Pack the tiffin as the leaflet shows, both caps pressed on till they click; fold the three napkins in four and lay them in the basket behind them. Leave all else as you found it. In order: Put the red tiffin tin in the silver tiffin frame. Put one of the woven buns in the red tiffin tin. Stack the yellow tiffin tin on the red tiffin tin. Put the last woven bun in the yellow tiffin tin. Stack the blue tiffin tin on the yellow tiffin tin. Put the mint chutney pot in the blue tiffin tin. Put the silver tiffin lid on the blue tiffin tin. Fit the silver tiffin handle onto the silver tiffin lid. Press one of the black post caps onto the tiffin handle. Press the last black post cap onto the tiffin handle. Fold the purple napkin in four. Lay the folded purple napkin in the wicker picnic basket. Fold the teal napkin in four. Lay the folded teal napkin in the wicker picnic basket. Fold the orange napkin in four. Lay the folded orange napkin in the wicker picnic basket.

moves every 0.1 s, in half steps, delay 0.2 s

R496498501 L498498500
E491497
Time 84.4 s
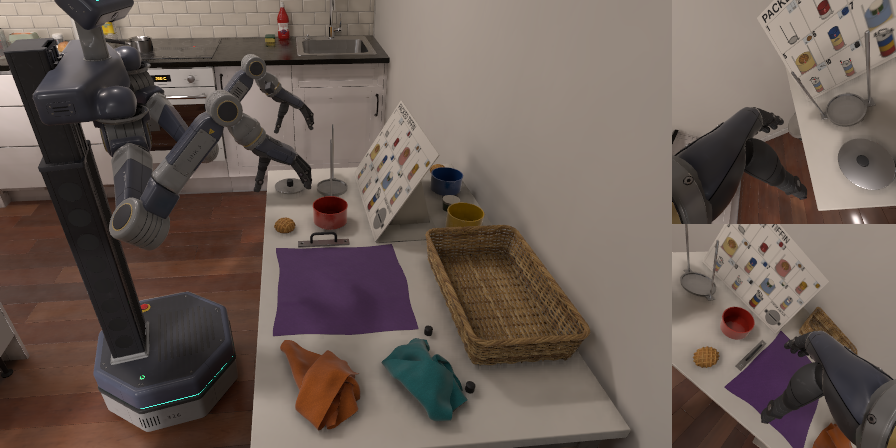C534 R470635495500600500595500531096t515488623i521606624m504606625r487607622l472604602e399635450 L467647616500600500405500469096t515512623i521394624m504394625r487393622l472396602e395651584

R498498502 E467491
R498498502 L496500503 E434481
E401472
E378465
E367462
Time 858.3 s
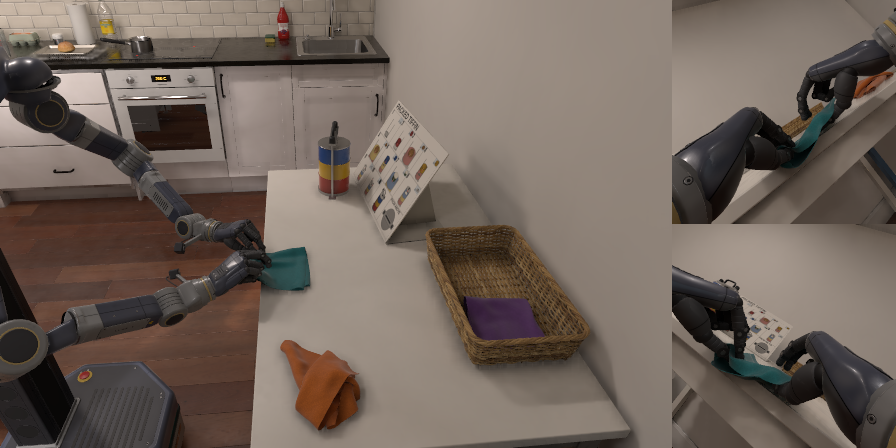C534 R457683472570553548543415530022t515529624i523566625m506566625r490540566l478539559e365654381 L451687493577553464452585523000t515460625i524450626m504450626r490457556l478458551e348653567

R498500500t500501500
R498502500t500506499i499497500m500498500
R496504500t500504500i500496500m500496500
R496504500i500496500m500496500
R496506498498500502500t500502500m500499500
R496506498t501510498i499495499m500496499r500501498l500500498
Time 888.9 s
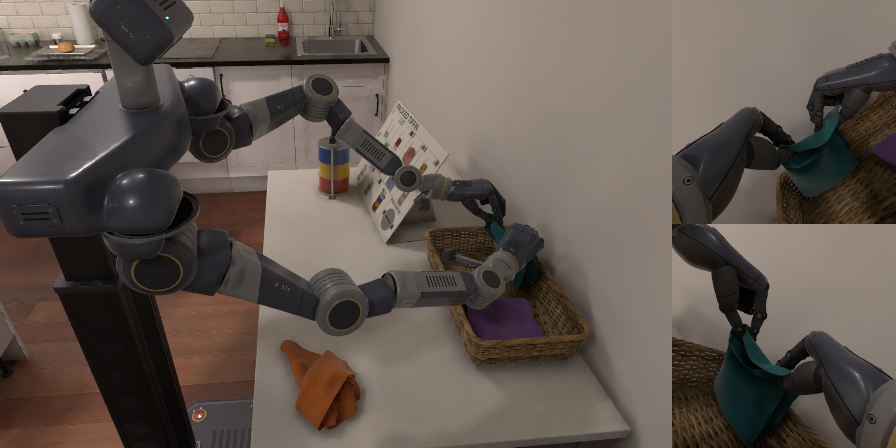C534 R610657464554559560540419543000t514539625i525550626m507553627r490543556l478542551e502637395 L600652484566573486428568516000t516460625i525449626m507449626r490457556l478458551e489594531

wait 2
R494500495 L496500498
R494502495498500502500 L496502498
R492504495496500502500 L496506498500500502500
R492506495496500504500 L494510497
R489512493493500505500 L492514497502500504500
R487512493491500507500 L492518497503500506500
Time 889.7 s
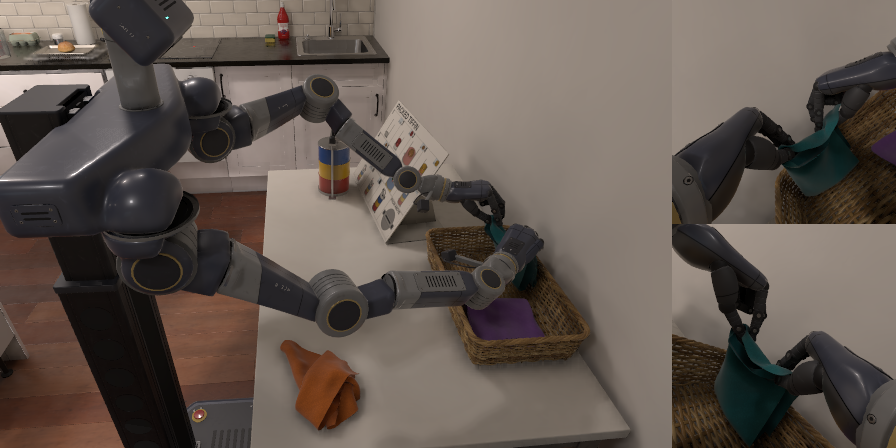C534 R610658464554560559540420545000t514539625i525550626m507553627r490543556l478542551e502638395 L600653484566574485428568516000t516460625i525449626m507449626r490457556l478458551e489594531

R485514493491500509500 L492518497501500506500
R484514495491498509500 L490518497501500508500
R484514495489498509500 L488518497503500510500
R482512496489498509500e506494478 L488516497505500512500
R480512494489500509500 L486518497503500514500
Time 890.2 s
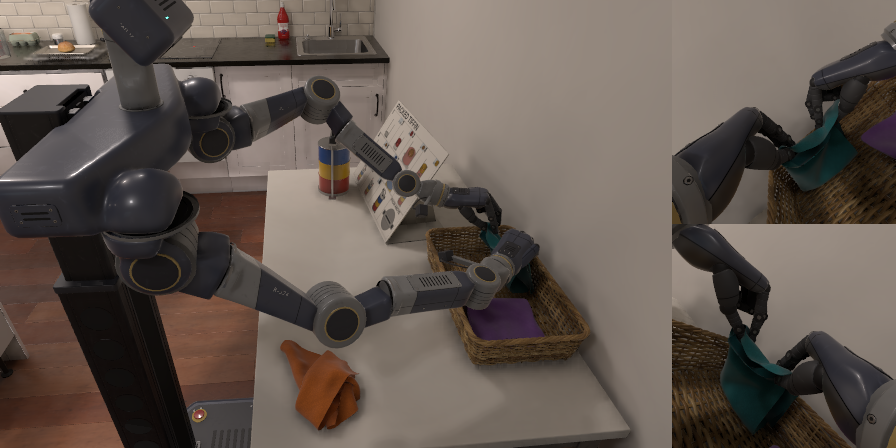C534 R607662463549568555546427551000t514539625i525551626m507553627r490543556l478542551e501640391 L598658483562578486424563516000t516460625i525449626m507449626r490457556l478458551e490594530

R480512494489500509500 L486516497503502514500
R480512496489498509500 L486516497503502512500
R480512496487498509500 L486516499503502512500
R480512496487498511500 L486518499505502512500
R480512496489498511500 L486516499505502510500
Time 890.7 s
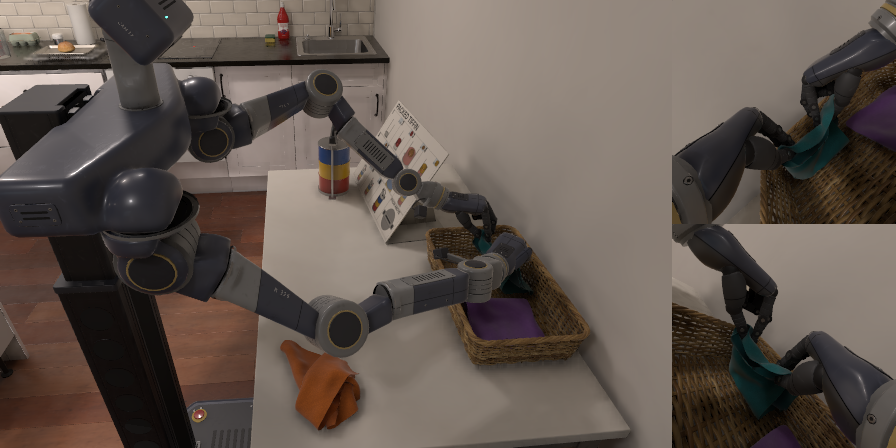C534 R603667462542577547551437558000t514539625i525551626m507553627r490543556l478542551e502640384 L595664483552585488417553519000t516460625i525449626m507449626r490457556l478458551e492590527

R480510496489498509500 L486516499503502510500
R480510496487498509500 L486516499503502512500
R480510496487498509500 L486514499503502510500
R480512496489498509500 L486516499503502510500
R480512496489498511500 L484516499503502512500
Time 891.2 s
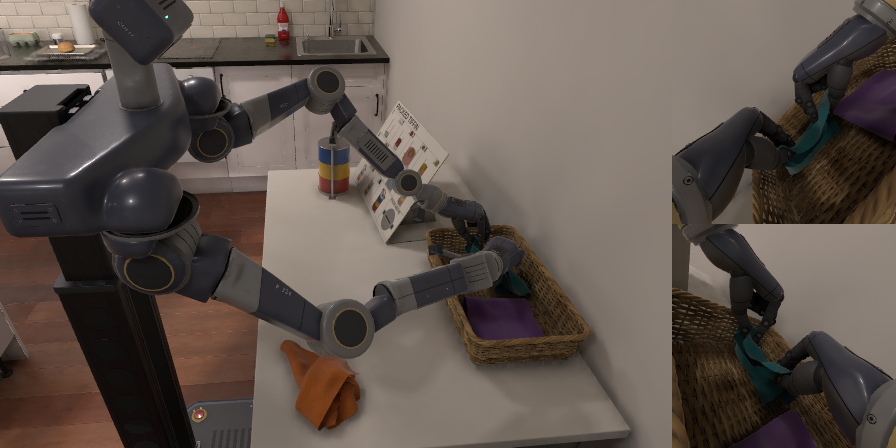C534 R598671462534586539556449565000t514539625i525551626m507553627r490543556l478542551e504637380 L591669482542590490412543522000t516460625i525449626m507449626r490457556l478458551e493586524

R480510496487496511500 L486516499505504512500
R480510496487496509500 L486516499505504510500
R478512496487498509500 L484516501503502510500
R478510496487498511500 L484516499503502510500
R480510494487498511500e510480503 L484516499503502510500
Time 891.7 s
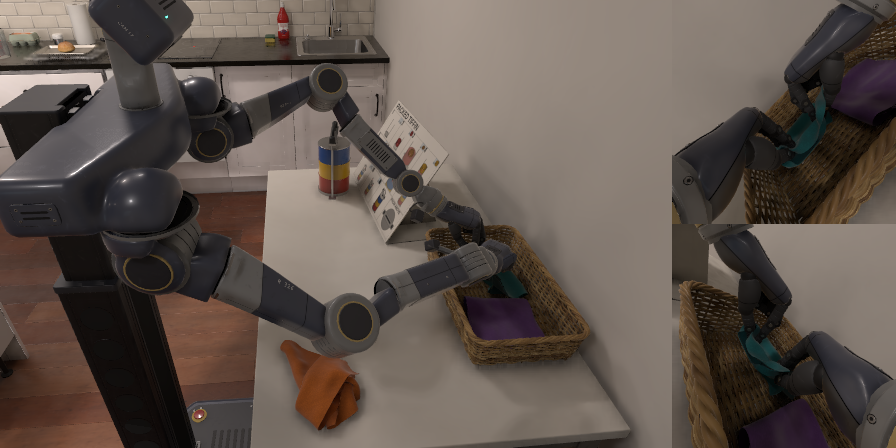C534 R593675461525592530558460571000t514539625i525551626m507553627r490543556l478542551e505634378 L588674482533594491409534525000t516460625i525448626m507449626r490457556l478458551e495584521

R482508494489498507500 L486514501503502510500
R486506495492498505500 L490510501503502508500
R490502497495498506500 L492506501
R492500497498498504500 L494502501502500502500
hold
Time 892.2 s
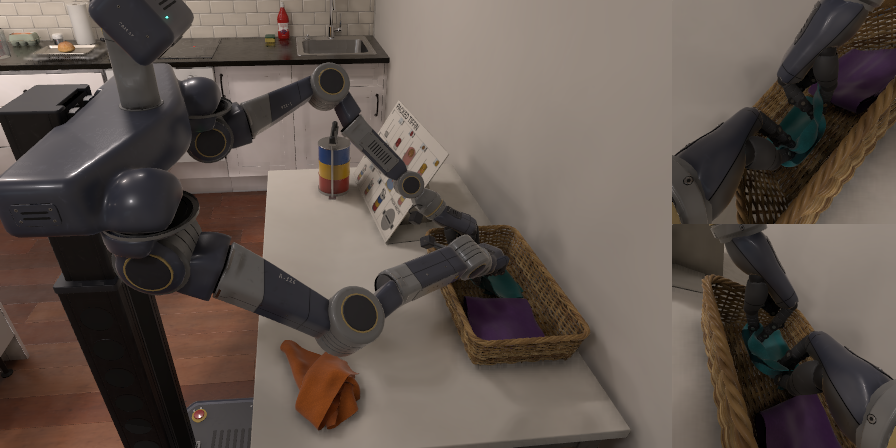C534 R588679460517596520560474576000t514539625i525552626m507553627r490543556l478542551e507631378 L584679482523597493407524528000t516460625i525448626m507449626r490457556l478458551e496583518

R496498496498500500500
L498500502
hold
hold
hold
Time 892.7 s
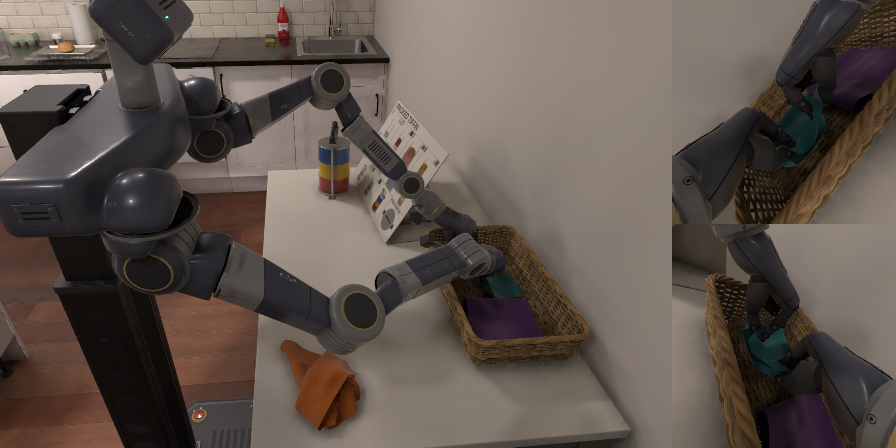C534 R588679460515597519560476576000t514539625i525552626m507553627r490543556l478542551e507631378 L583679481522597493407523528000t516460625i525448626m507449626r490457556l478458551e496582517

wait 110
Lm498512493
Rt502519493i497491497m499491495r500499502l500499501 L496498504t500482493i497509496m498508495r500501502l500501501
R496496498t501509497i498498498m499497497r500499504l501498506 L496498504502502498500t499492497i498503498m498502497r500502505l501502506
R494496497t501496499i498506499m500506499r500496507l501498505 Lt498505499i500491501m498493499r500504507l501502505
R494496497500498500500t501501499i498503499m500501499r500498507l501499507 L496500504t498501499i499499499m499497499r500502507
Rt501492499i499511498m500509499r500499505 L496498502500502498500t498509500i499491499m499490500l500500502
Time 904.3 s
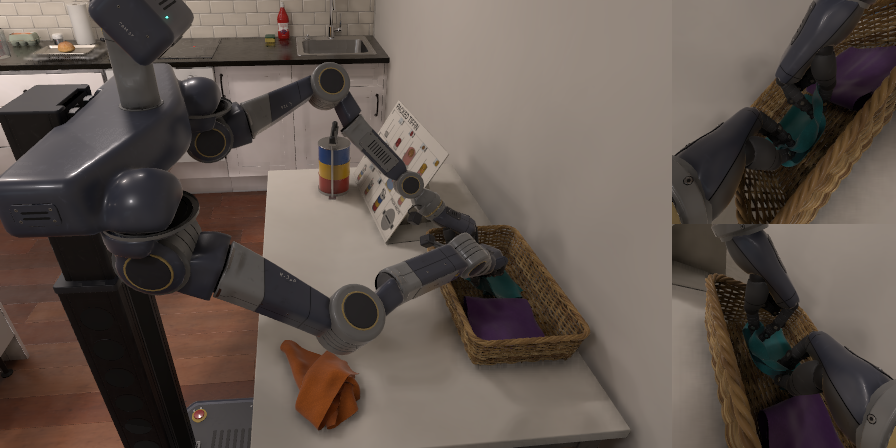C534 R588679460515597519560476576000t514538625i525553626m506554626r490542559l479540554e507631378 L583679482522597493407523529000t517460625i525446626m507448626r490458559l479460554e496582518

R494496499t500497500i500506499m500503500r500501503l500500502 Lt499504500i499498499m500496500r500499503
R492494499t500492500i500508500m500508500r500500502l500500501 L494496497t500508500i500492500m500492500r500500502l500500502
R490490497m500504500 L494494499500502498500t500503500i500497500m500497500l500500502
R490484495502500498500t500494500i500505501m500506500 L494488501498504498500t500506500i500494500m500494500
R490482495 L492482499t500503500i500497500m500497500
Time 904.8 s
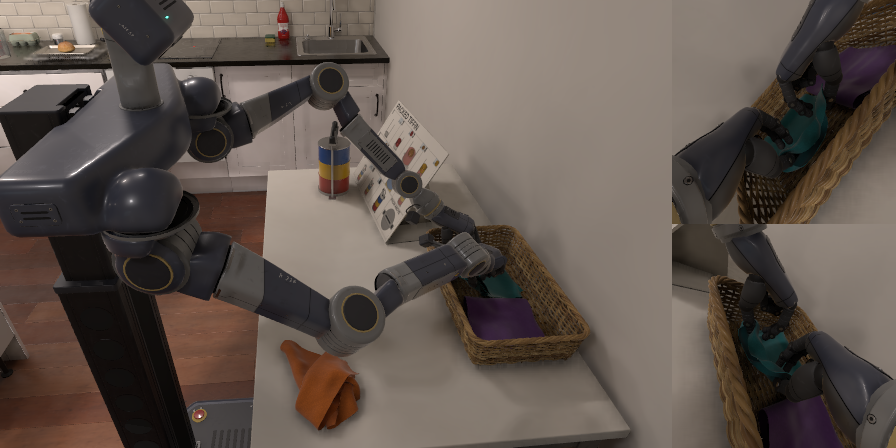C534 R587679460515597519560476577016t515532624i523563625m506563625r490540566l479539559e507631377 L583679482523597493408524530015t515468624i524438625m506438625r490460566l478461558e495583519

R490480495502500498500t500497500i500503500m500503500 L492480499498502498500t500505500i500496500m500496500l501500501
R490480495502500498500t500498500m500502500 L492480499498502496500
R490480495502500498500t500498500 L494480499498504496500i500498500m500498500e493498509
R492480495502500498500 L494480499498504496500e493500511
R493480493502502498500 L492480499499504494500
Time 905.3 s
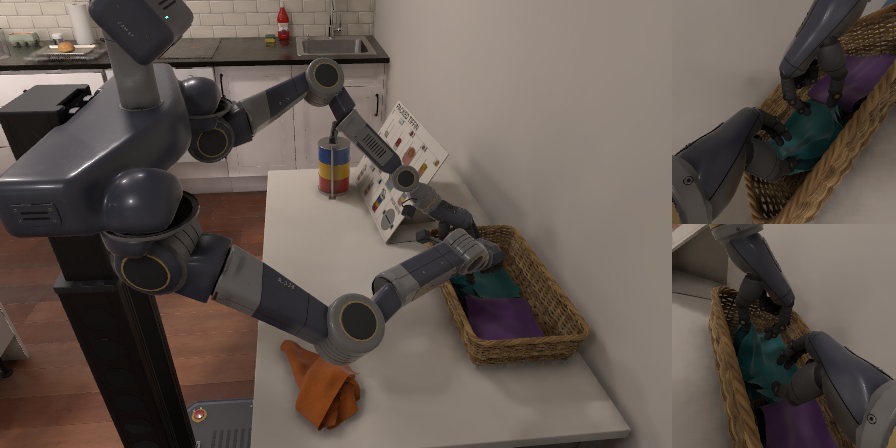C534 R585674459517596521559473576026t515526624i523568625m506568625r490540566l479539560e507631373 L581675483525596491409527532026t515474624i524433625m506432625r490460566l479461559e493582524

R491480493502502498500i500501500 L492480497499504494500t500501500
R490480495504500498500 L494482497498504496500
R492480495 L494482497498504496500
R493482493502502498500 L492482499498504496500
R493480493502502498500t500499500m500501500 L492480497498506496500i500499500m500499500
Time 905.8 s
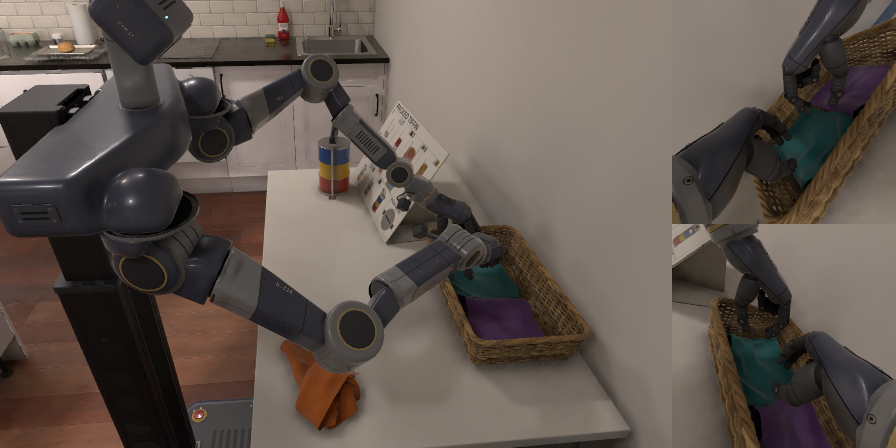C534 R583669458518596523559470575028t515525624i523569625m506568625r490540566l479539560e506631369 L580670482529595489412531535028t515475624i524432625m506432625r490460566l479461559e490581527

R491480493502502498500 L492482497499506494500
R493480493502502498500 L494482495497504494500
R493482493502502498500 L494482495497504494500
R493482491502502498500i500501500e501492488 L493482493497506494500t500501500
R493482491502502498500 L493482493497506494500
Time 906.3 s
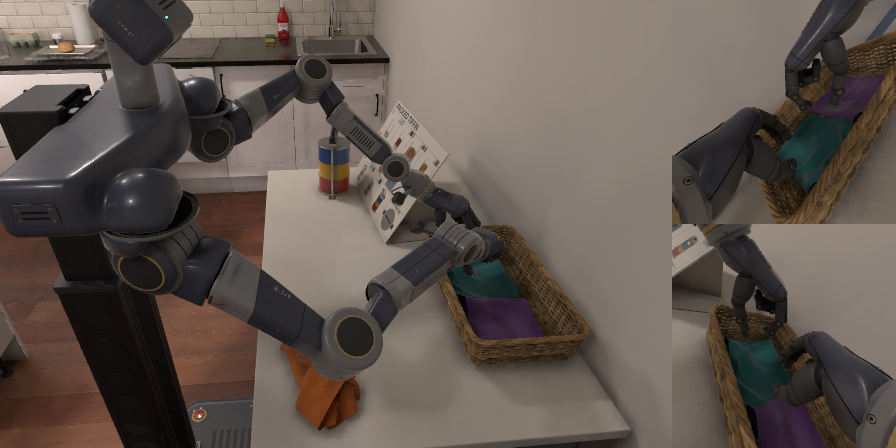C534 R582664456520595524560468573029t515525624i523569625m506569625r490540566l479539560e506631366 L579665482534593485415537538029t515475624i524431625m506431625r490460566l479461559e486583533

R493480491502504498500 L493480493497506494500
R493482491 L493480493497506494500
R493482491502502498500t500499500m500501500 L494482495496504496500
R493482491502502498500 L495482493496504496500
R491482491502502498500 L493482493497506494500i500499500m500499500
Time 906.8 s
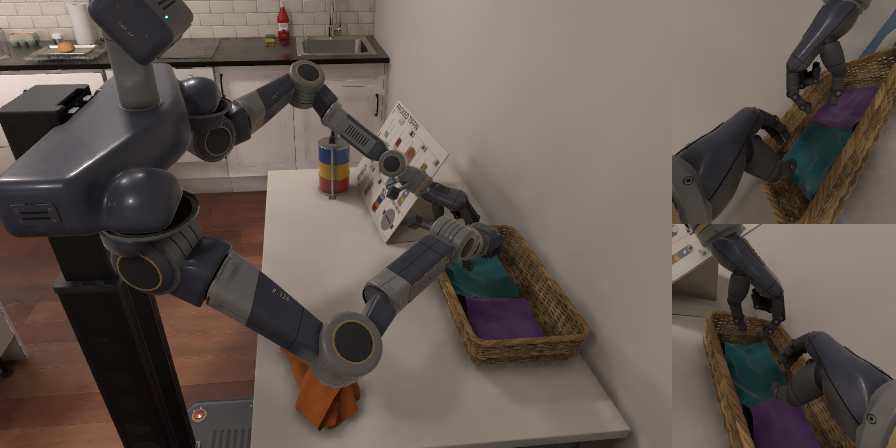C534 R581659454522594525562466571030t515525624i523570625m506569625r490540566l479539560e505630362 L578660481538591481420542542030t515476624i524431625m506431625r490460566l479461559e481588539

R493480491502502498500 L493482493499506494500
R493482491502502498500 L494482495499506494500
R493484491502502498500 L494484495497504494500
R495486493502502498500 L494486495496504496500
R496488496 L496488496498504496500
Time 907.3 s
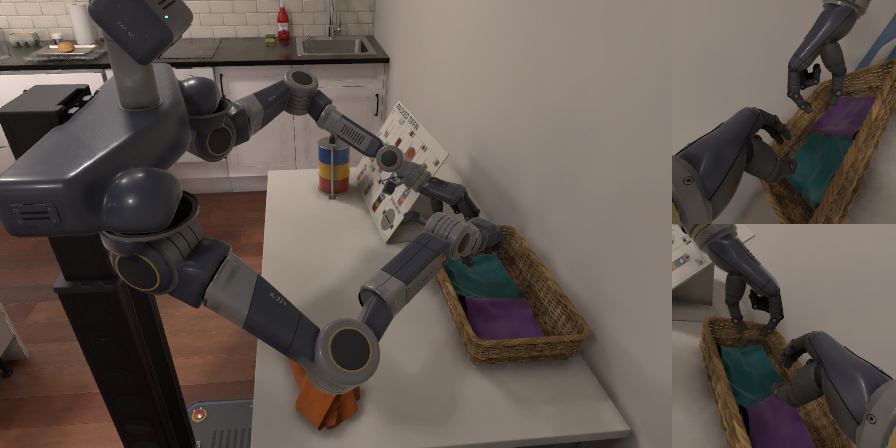C534 R580655452525593527562463569031t514524624i523570625m506570625r490540566l479539560e504630359 L577655479542588477424548544031t515476624i524430625m506430625r490460566l479461559e477594544

R496492496500502500500 L496492498
hold
hold
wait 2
L498498498
L498498496
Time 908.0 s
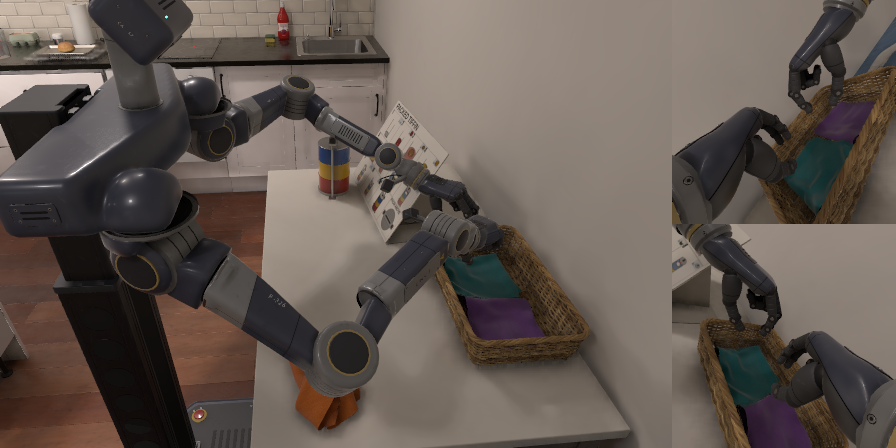C534 R579653452525593527563463568031t514524624i523570625m506570625r490540566l479539560e504630358 L577654479543587475426550545031t515476624i524430625m506430625r490460566l479461559e474598546

hold
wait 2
R493496493502498500500 L496496496
R485494485502494500500i500501500 L494494495498502498500t500501500
R477492470500490498500 L491492491496504496500
R470488457500488498500t501499500 L487490489495506493500
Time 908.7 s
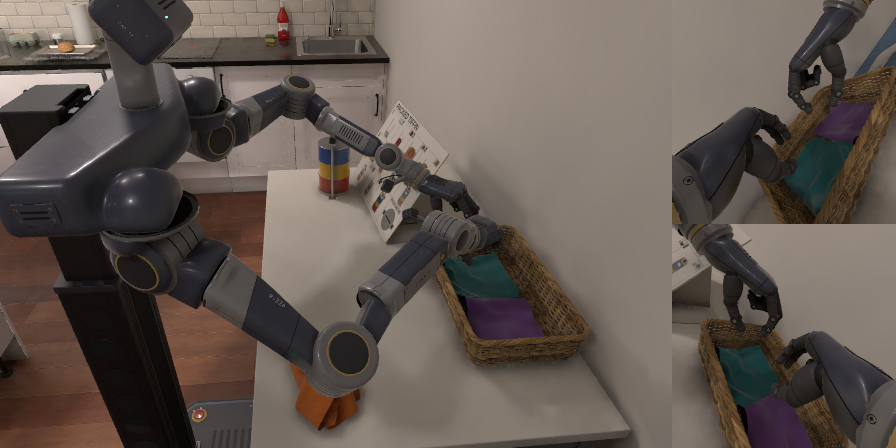C534 R579653451525593528563463568031t514524624i523570625m506570625r490540566l479539560e504630357 L577654478543587475426550545031t515476624i524430625m506430625r490460566l479461559e475597545

R460486448502484498500e474506452 L483486484495508492500
R457484442502482500500 L483484484495508492500t500501500i500499500m500499500e481548506
R455484438502482500500 L485484485493508491500e484548503
R455484440502480500500m500501500 L483486482493508491500e484556499
R455484440502480500500 L485490483493508491500e484560495
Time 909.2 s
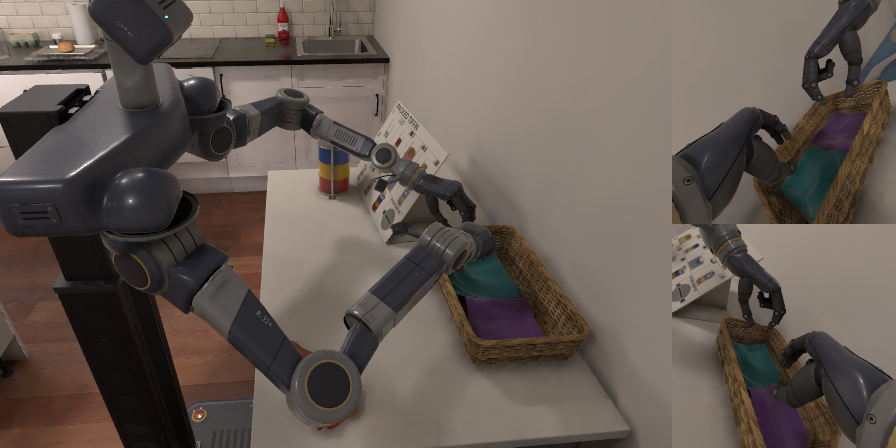C534 R570650440523592531553461575032t515523624i523571625m506570625r490540566l479539560e497632346 L574651475546583468432556547032t514477624i524430625m506430625r490460566l479461559e470608548

R453488440502480500500 L487492485493508491500t501501500i500499500m500499500e485562491
R451494439502480500500 L487494485493508491500e485564487
R451500439502480500500t500499500i500501500 L489494485493506491500
R451506441502480500500 L489496485493506491500
R451512443502480500500 L489496483493508491500
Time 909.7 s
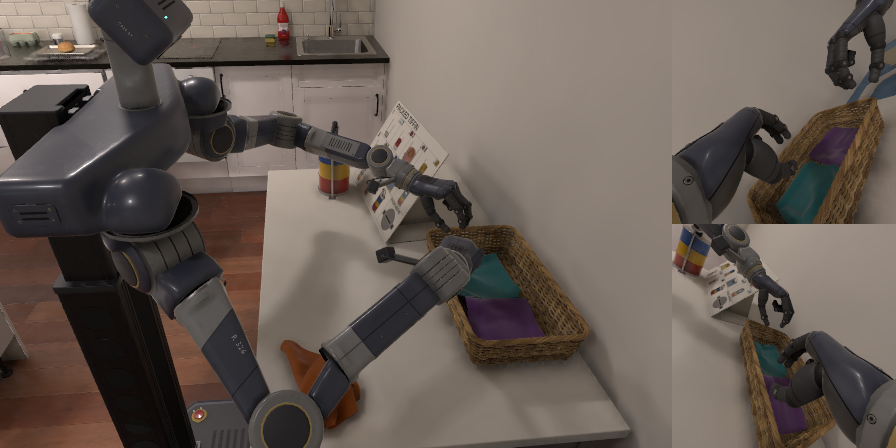C534 R558647424518591537539459583033t515523624i523571625m506571625r490540566l479539560e486637335 L571648471550576459440564548034t515478624i524428625m506428625r490460566l479461559e465623547

R451514445502482500500 L489498483493508491500
R451514445500482502500m500501500 L489498483491508491500
R451514443500480502500e463508483 L489498485491508491500
R449514443502480500500e463508485 L491500485493508491500
R449516445502480500500e463510487 L491500485493506491500
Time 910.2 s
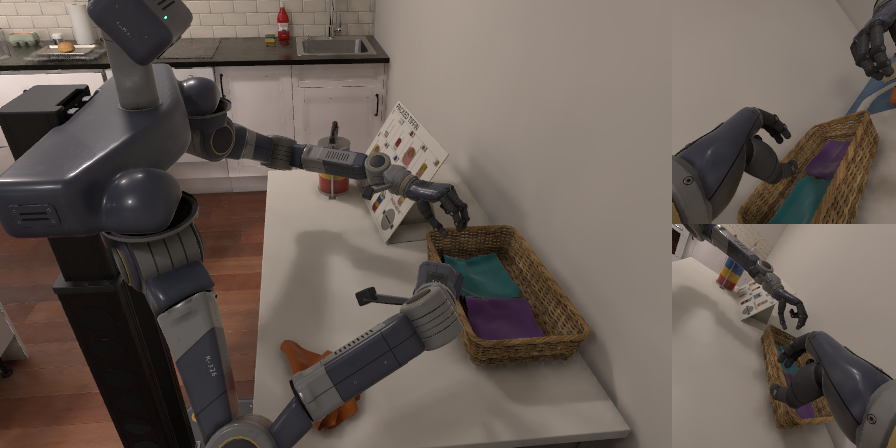C534 R544649408511590541524457587034t515522624i523571625m506571625r490540566l479539560e473643330 L568647466553569450449572547035t515478624i524428625m506428625r490460566l479461559e461638541

R448518447500480502500t500499500i500501500 L491500487491506491500
R448522451500482502500 L491502489491506491500
R448530457502482500500 L491504489491506491500
R447540467502484500500 L491504489491506491500
R448546475502486502500 L491502489491506491500
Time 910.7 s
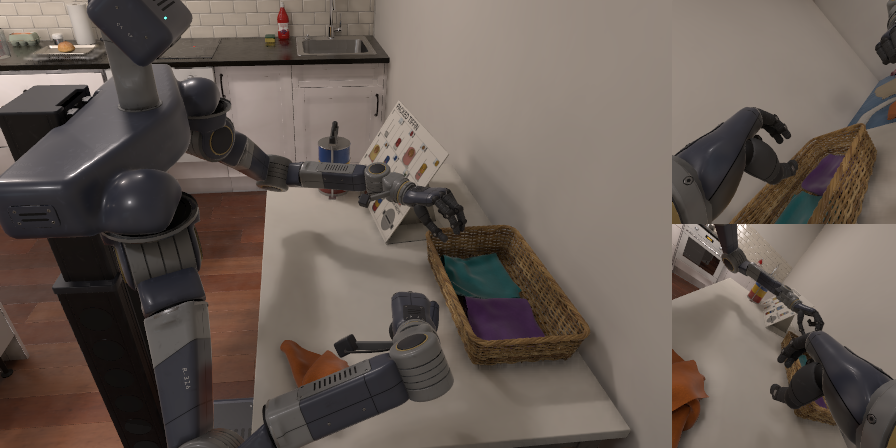C534 R531654394504590544508456589035t515522624i523572625m506572625r490540566l479539560e462647327 L567647462555560442458580544035t515478624i524428625m506428625r490460566l479461559e459649533

R453544482502488502500e463518509 L493502491493506493500
R461540487502490500500e467514507 L495502493493504493500
R471528491502494500500e477510506 L494502495494504495500
R480516494 L496502498
R490508499500498500500
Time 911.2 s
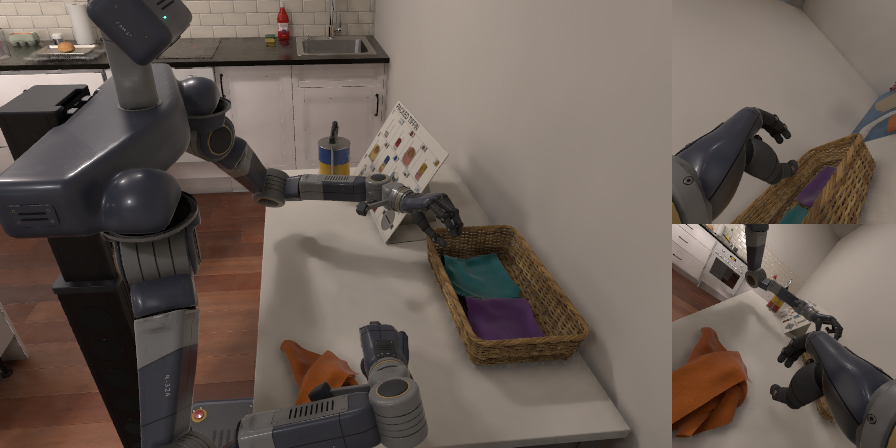C534 R518666387499588547497453588036t515521624i523572625m506572625r490540566l479539560e450653329 L565648459556551435467586539035t515478624i524428625m506428625r490460566l479461559e457656526

hold
hold
hold
hold
R498498500
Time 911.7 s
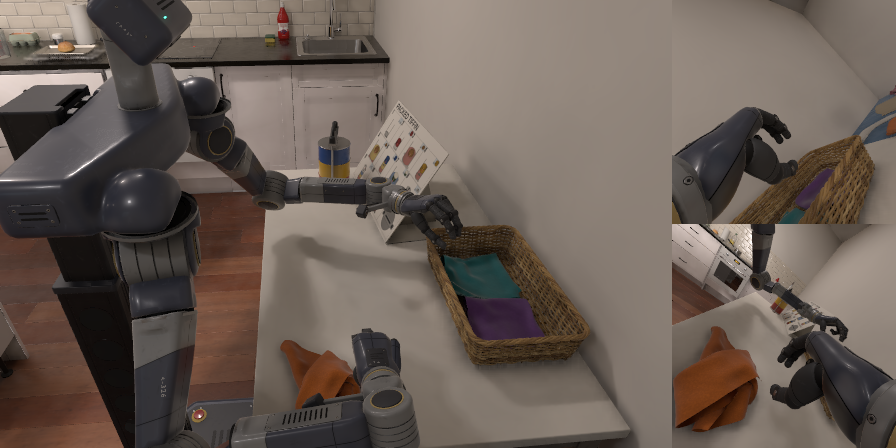C534 R515668387498588547496453588036t515521624i523572625m506572625r490540566l479539560e448654330 L565648459555550434468586538035t515478624i524428625m506428625r490460566l479461559e457656525

L496498502
hold
L498498502
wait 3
R498500502
R498502502502500500500
R498506504504500500500
R497510508506500501500t500501500
R497514510508500501500i500499500
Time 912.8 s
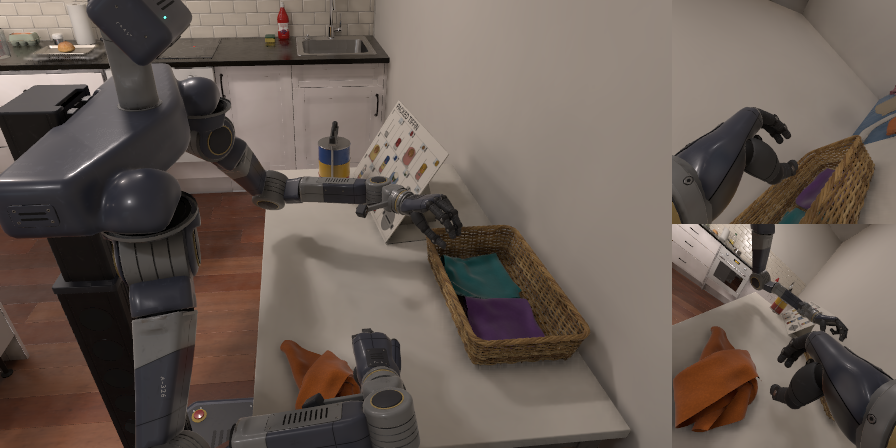C534 R515668387498588548496452588036t515521624i523572625m506572625r490540566l479539560e448654330 L565648459555550434468586538035t515478624i524428625m506428625r490460566l479461559e457656525

R499514510508500501500
R497514510508500501500
R497514510508500501500
R497516508508500501500m500499500
R497516510510500499500
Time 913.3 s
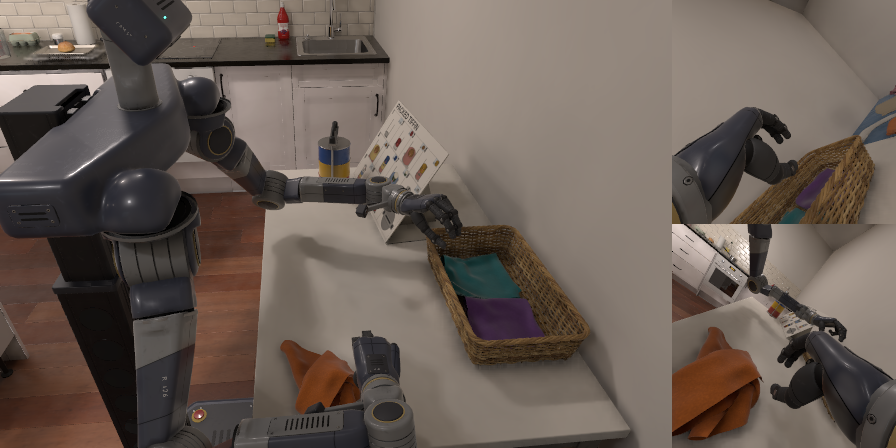C534 R515672389497584554496446584034t515522624i523572625m506572625r490540566l479539560e447657334 L565648459555550434468586538035t515478624i524428625m506428625r490460566l479461559e457656525

R497516510510500499500t500505500i500498500m500498500r500500499l500500499
R495516508510500501500t500499500i501500500m499500500r499500500l500499500
R495514508510498501500t500504500i500498500m500498500r500500499l500500499
R495514510510500501500t500499500i500499500m500499500r500500501l500500501
R493512511506500501500i500499500
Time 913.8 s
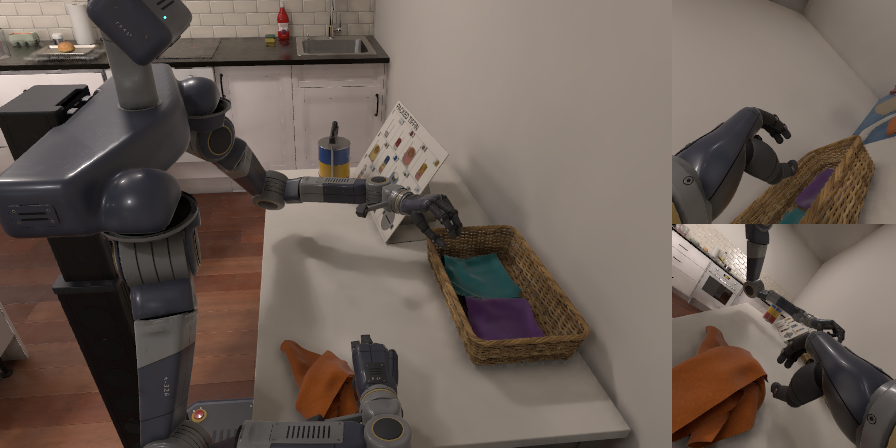C534 R515676392497579561496439579031t515525624i524570625m506571625r490540566l479539559e446660338 L565648459555550434468586538035t515478624i524428625m506428625r490460566l479461559e457656525

R489510511m500501500
R489506509502500500500t500499500i500501500
R491504509
R491502507
R494502503
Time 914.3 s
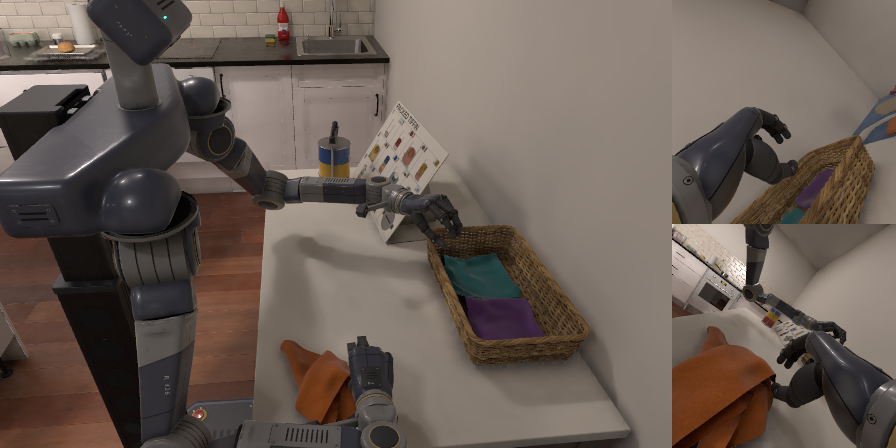C534 R513679395496575566496434575031t515524624i524570625m506570625r490540567l478539560e444663341 L565648459555550434468586538035t515478624i524428625m506428625r490460566l479461559e457656525

R496500502e501496494
hold
hold
hold
Ri500499500m500499500
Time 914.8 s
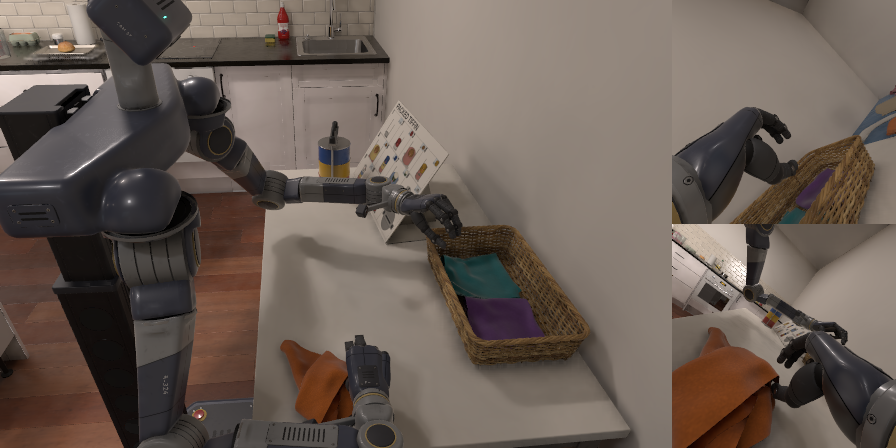C534 R512680396496575566497434575032t515524624i524570625m506571625r490540567l478539560e443663341 L565648459555550434468586538035t515478624i524428625m506428625r490460566l479461559e457656525

R496500502i500499500m500500501
R494500503t500505499i500497499m500498499r500500499l500500499
R493500505498500498500t500503500i500497500m500497500
R493500505t500503500i500499500m500497499
R492500505t501507499i499497500m500496499r500500497l501500498
R493498505t500501500i500499500m500499500r500500501l501500500
R496498504t500506498i500496499m500497499r500500499l501500499
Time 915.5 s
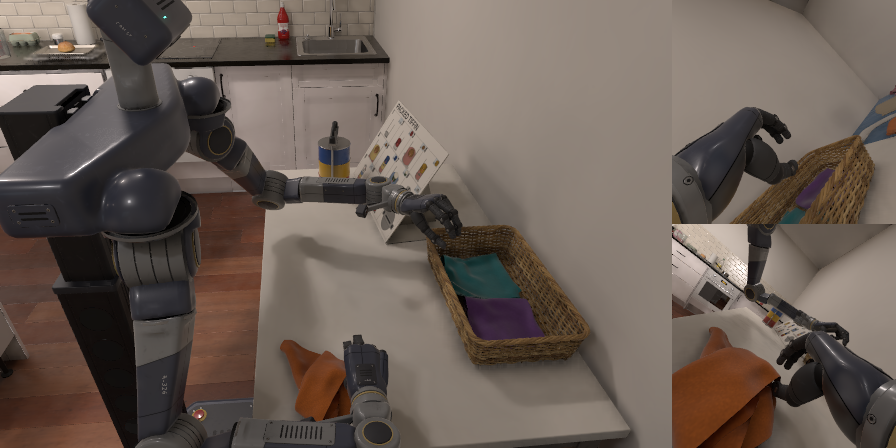C534 R511680397497576565496435576026t515527624i524568625m506568625r490540566l478539559e442663342 L565648459555550434468586538035t515478624i524428625m506428625r490460566l479461559e457656525

Rt499500500i501500500m500500501r500500501l500500501
Rt500497501m500501501r500500501l500500501
Ri500502501
hold
hold
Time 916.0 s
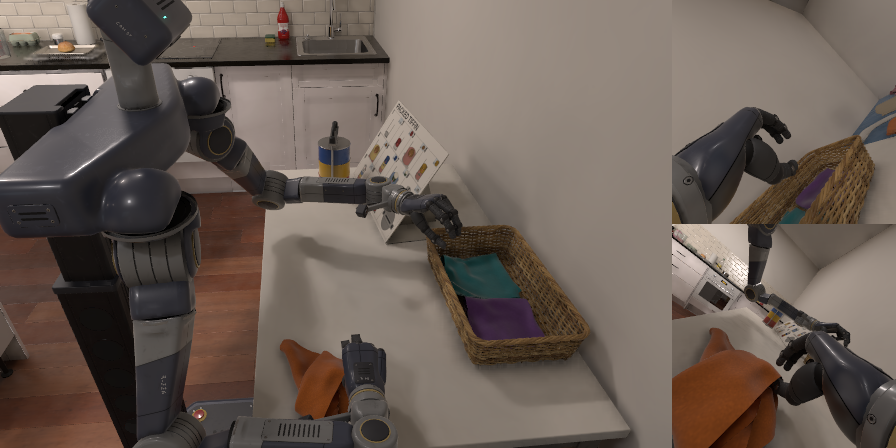C534 R511680398497576565496435576020t515530623i524565625m506566625r490540565l479539559e442664343 L565648459555550434468586538035t515478624i524428625m506428625r490460566l479461559e457656525

Rt500499500
hold
Rt499500500i500499500m500499500
hold
R498500500t500501500i500499500
R496502498t501507499i500496499m500496499r500500499l500500499
Rt500504500i500496500m500496500r500501500l501500500
R498502498t501504499i500497499m500497499r500500499l500500499
R498502498t500499500i500499500m500499500r500500501l500500501
R498502496t500501500m500499500
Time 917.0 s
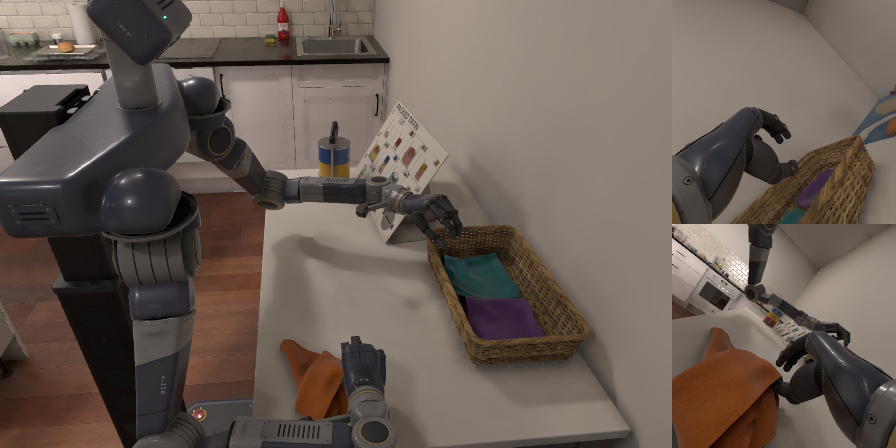C534 R511680397497576565496435576016t515532624i524563625m506563625r490540566l479539559e441664343 L565648459555550434468586538035t515478624i524428625m506428625r490460566l479461559e457656525

Rt500505499i500497500m500497499r500500499l500500499
R498500496t500502500i500496500m500496500r500500499l501500500
R496502496t500502501m500496501r499500500
R496502498502502500500t500501501i500496500m500497501r500500501l500500501
Rt500502500i500496500m500495500
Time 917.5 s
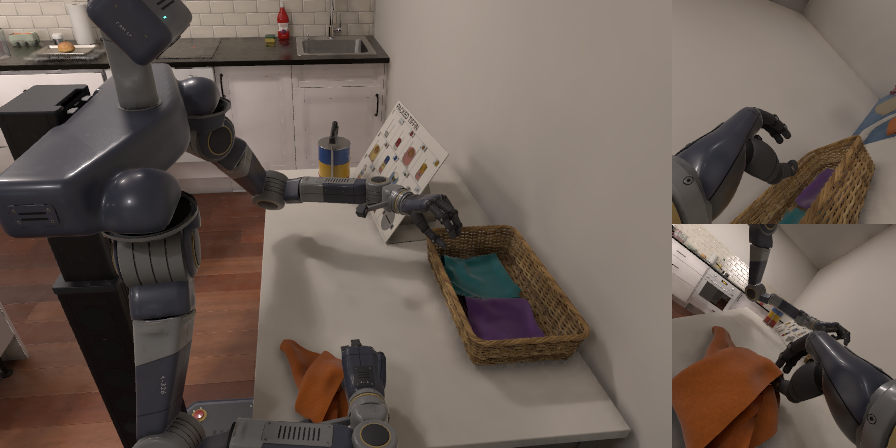C534 R511681396497576565496435576010t515535623i524560625m506560624r490540565l479539559e442664343 L565648459555550434468586538035t515478624i524428625m506428625r490460566l479461559e457656525

R498500500500500500500t500504500i500496500m500495500
Rt500504500i500496500m500495500
Ri500496500m500495500
Rt500504500i500496500m500495500
Rt500505500i500495500m500494500
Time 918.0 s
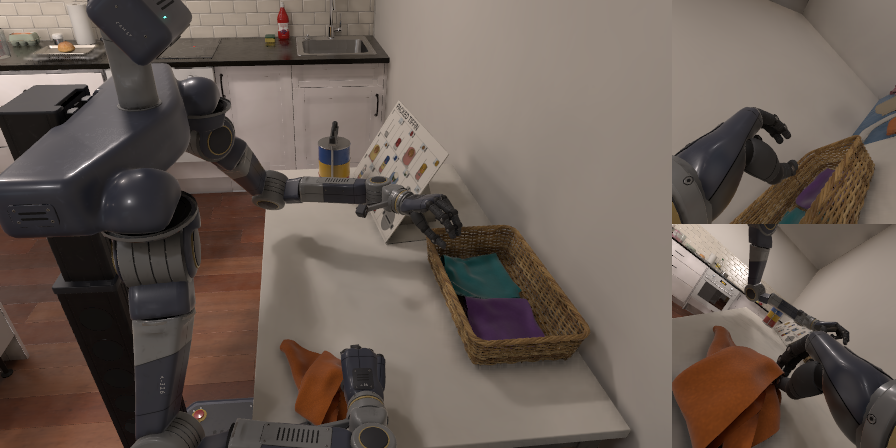C534 R510681396497575566496434575001t515538624i524554625m506553626r490540566l479539560e441664343 L565648459555550434468586538035t515478624i524428625m506428625r490460566l479461559e457656525

Rt500506500i500494499
Rt500507499i499497499m500496498
Rt501515495i497493497m499491495r500500498l500500498
Rt502523491i496490496m498488493r500500497l501500497
Rt503527489i497490496m497486492
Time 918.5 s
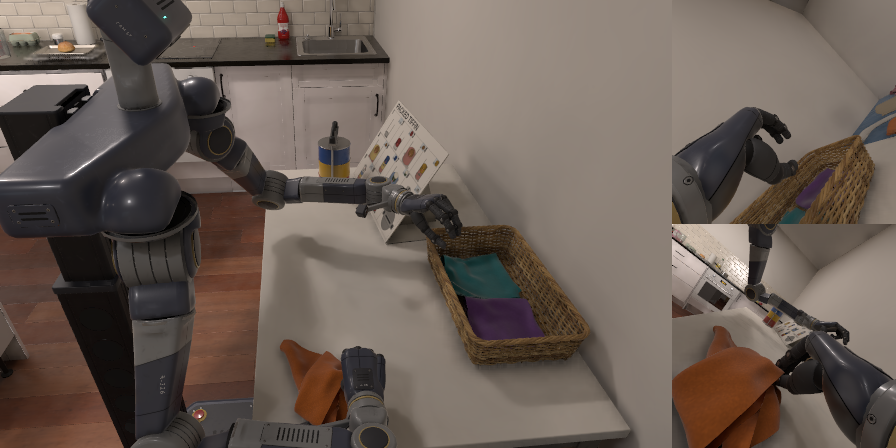C534 R510681396497575566496434575000t515537626i525550626m507551628r490540566l479539560e441664343 L565648459555550434468586538035t515478624i524428625m506428625r490460566l479461559e457656525

Rr500500497l501501497
Rt503526490r500500497
Rm496488493r500500497l500500498
Rr500500497l500500498
Rl500500498
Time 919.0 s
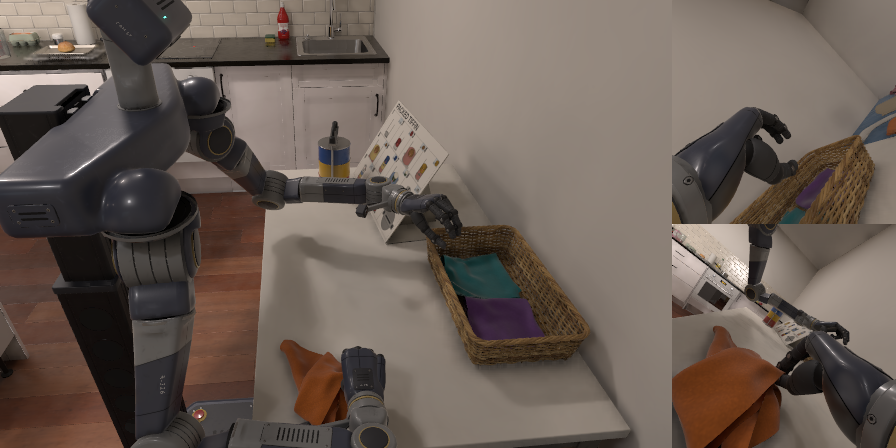C534 R510681396497575566496434575000t515538626i524548625m509549627r490540562l479540556e441664343 L565648459555550434468586538035t515478624i524428625m506428625r490460566l479461559e457656525

Rr500501497l500501498
Rl500501498
Rl500501498
Rr499501499
Rl500501499
Rr500501499
R498494500r500501499
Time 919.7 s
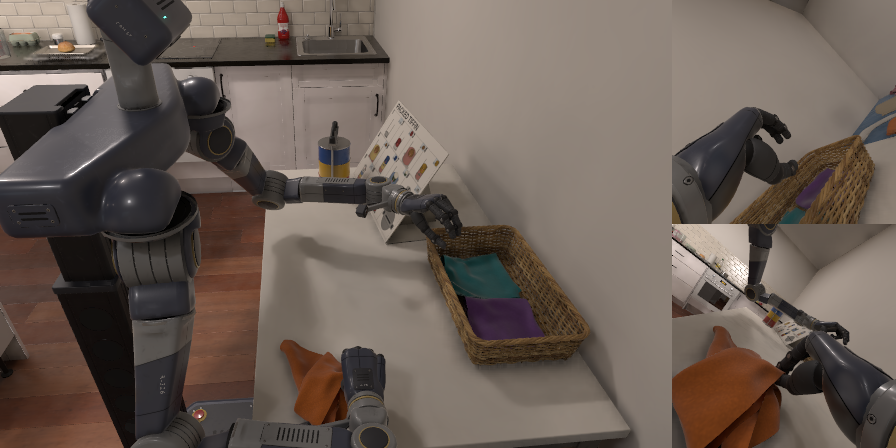C534 R510681396497575566496434575000t515538626i524548625m509549627r490541557l478541551e441664343 L565648459555550434468586538035t515478624i524428625m506428625r490460566l479461559e457656525

R496488500498500498500
R494478497496502496500r500501499
R492466497496504496500
R492456499496504496500
R490448501495504493500e493494487
R490446501495506493500e491492485
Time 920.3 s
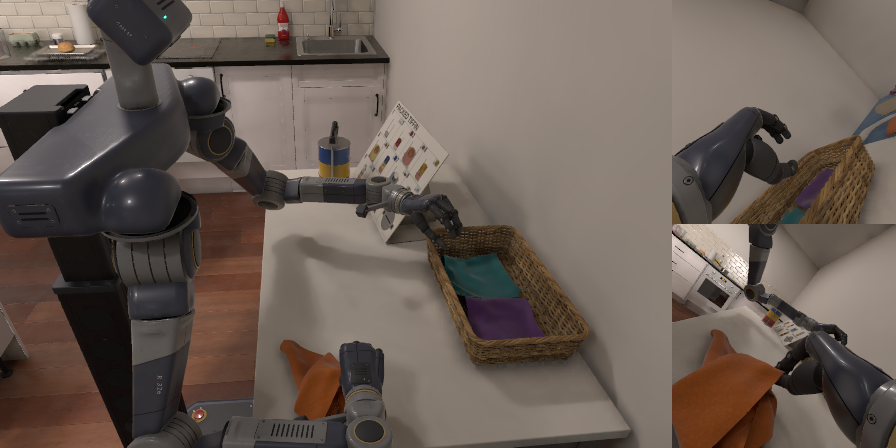C534 R510677395500577564496436577000t515538626i524548625m508549627r490543556l478542551e440664343 L565648459555550434468586538035t515478624i524428625m506428625r490460566l479461559e457656525

R490446501493506491500
R492446501493508489500
R492446503493508491500
R492446505493508491500
R492446505493508489500
